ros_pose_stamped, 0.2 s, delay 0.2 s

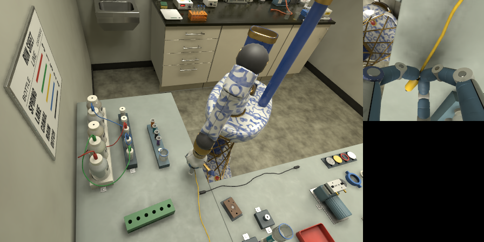R 420 -44 840, -5 -6 -100, 57 -82 2, 3, tips 0 -15 134, 5 0 134, -6 4 135. Base. Camera 920 17 1706, -64 -20 -74, -43 89 13
pose: {position: {x: 0.4196, y: -0.0444, z: 0.8401}, orientation: {x: 0.954, y: 0.298, z: -0.032, w: 0.023}}
gripper: {position: 0.0026}
thumb: {thumb_x: 0.0000, thumb_y: -0.0154, thumb_z: 0.1336}
index: {index_x: 0.0051, index_y: 0.0005, index_z: 0.1340}
middle: {middle_x: -0.0061, middle_y: 0.0041, middle_z: 0.1354}
base: {forward: 0.0000, left: 0.0000, turn_left: 0.000}

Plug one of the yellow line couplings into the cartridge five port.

pose: {position: {x: 0.4025, y: -0.0655, z: 0.8713}, orientation: {x: 0.960, y: 0.278, z: -0.030, w: 0.019}}
gripper: {position: 0.0000}
thumb: {thumb_x: 0.0000, thumb_y: -0.0095, thumb_z: 0.1307}
index: {index_x: -0.0020, index_y: -0.0015, index_z: 0.1290}
middle: {middle_x: 0.0007, middle_y: 0.0002, middle_z: 0.1295}
base: {forward: -0.0001, left: 0.0001, turn_left: 0.000}
